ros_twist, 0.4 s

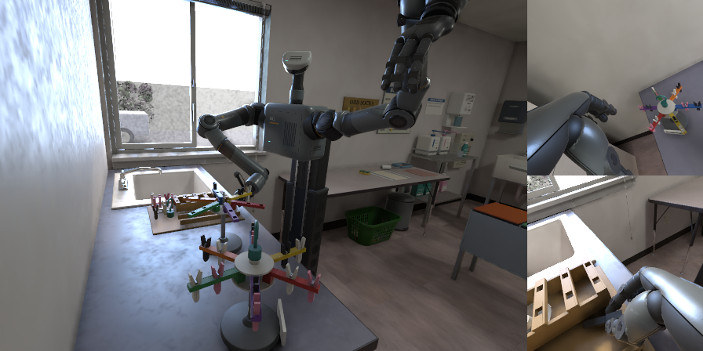R 312 -144 28, 51 -50 -70, -83 -50 -24, 0, tips 15 36 123, 24 55 125, 6 44 68, -13 40 61. L 440 606 580, 0 0 -100, -100 0 0, 96, tips 17 13 122, 29 -106 123, 6 -107 125, -18 -107 121. Base. Camera 1023 818 535, -67 -69 -28, -73 68 6

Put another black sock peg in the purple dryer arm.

right_twist: {linear: {x: 0.000, y: 0.001, z: 0.092}, angular: {x: 0.03, y: -0.01, z: -0.02}}
right_gripper: {position: 0.000}
right_thumb: {thumb_x: 0.000, thumb_y: 0.000, thumb_z: 0.000}
right_index: {index_x: 0.000, index_y: 0.000, index_z: 0.000}
right_middle: {middle_x: 0.000, middle_y: 0.000, middle_z: -0.008}
right_ring: {ring_x: 0.000, ring_y: 0.002, ring_z: -0.004}
left_twist: {linear: {x: 0.000, y: 0.000, z: 0.000}, angular: {x: 0.00, y: 0.00, z: 0.00}}
left_gripper: {position: 0.096}
left_thumb: {thumb_x: 0.000, thumb_y: 0.000, thumb_z: 0.000}
left_index: {index_x: 0.000, index_y: 0.000, index_z: 0.000}
left_middle: {middle_x: 0.000, middle_y: 0.000, middle_z: 0.000}
left_ring: {ring_x: 0.000, ring_y: 0.000, ring_z: 0.000}
cmd_vel: {linear: {x: 0.000, y: 0.000}, angular: {z: 0.000}}
